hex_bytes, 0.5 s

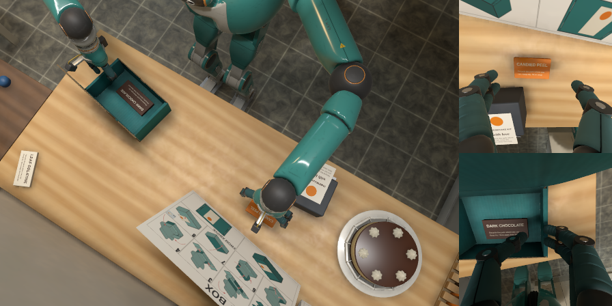R -381 1002 465, -5 100 -6, -74 0 68, 25, tips 0 -22 145, 12 21 146, -12 21 146. L 88 1001 65, -4 100 -4, -83 -1 56, 119, tips 0 69 145, 12 -68 147, -12 -68 147. Base. Camera 1105, -1 98 21, 100 1 0

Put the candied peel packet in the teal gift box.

80B7E980D800800800CC18008008008008008008008008008107BD80C8008008000BE800800800800800800800800800800800800
